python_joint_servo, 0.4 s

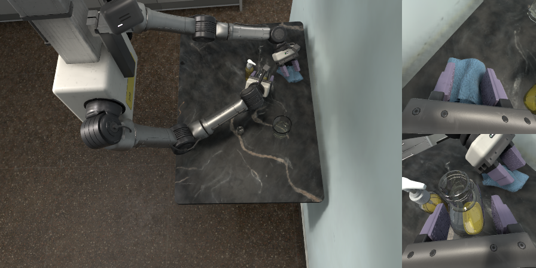R joints 29 -11 -24 73 44 -60 131, 583 136 92, 31 81 -50, 93 -36 0, 68. L joints 51 13 -22 30 83 -62 94, 717 198 35, 36 -74 -57, -90 -44 -1, 45. Torso joints 332. Base. Camera 473 -687 1464, -10 38 -92, 99 0 -11
right.servo_j([0.498, -0.198, -0.416, 1.275, 0.773, -1.041, 2.282])
right.gripper.move(0.068)
left.servo_j([0.884, 0.229, -0.392, 0.516, 1.452, -1.086, 1.636])
left.gripper.move(0.045)
torso.move(0.332)
base.move(0.000, 0.000, 0.000)

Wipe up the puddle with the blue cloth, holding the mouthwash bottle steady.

right.servo_j([0.481, -0.179, -0.412, 1.334, 0.772, -1.074, 2.303])
left.servo_j([0.856, 0.253, -0.399, 0.613, 1.439, -1.097, 1.705])
